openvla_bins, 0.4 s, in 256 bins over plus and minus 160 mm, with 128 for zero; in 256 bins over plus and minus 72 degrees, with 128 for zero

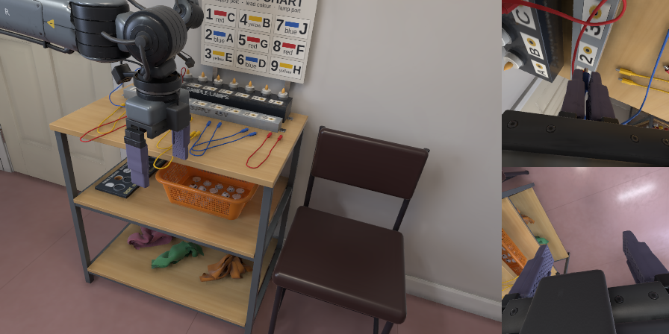R -149 -5 617, -9 85 52, -45 43 -78, 94. L -340 -330 1334, -44 47 77, -36 69 -63, 10. Base. Camera 564, 9 -85 -52

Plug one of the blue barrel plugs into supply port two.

128 128 128 128 128 128 255 120 135 152 107 137 160 0 128 128 128
